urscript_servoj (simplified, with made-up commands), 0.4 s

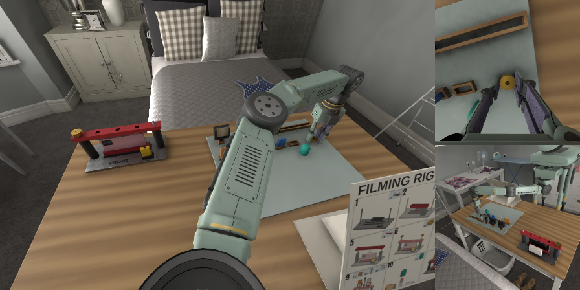R joints 24 101 102 50 74 88 -61, 678 -509 30, 0 0 -100, -19 -98 0, 27. Torso joints 600. Base. Head -12 46. Camera 235 -16 531, 68 -14 -72, -20 -98 0
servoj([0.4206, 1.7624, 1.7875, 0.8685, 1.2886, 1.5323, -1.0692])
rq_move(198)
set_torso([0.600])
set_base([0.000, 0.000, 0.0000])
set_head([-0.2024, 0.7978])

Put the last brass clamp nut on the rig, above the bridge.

servoj([0.3868, 1.8021, 1.7677, 0.9027, 1.2719, 1.5625, -1.0718])
rq_move(216)
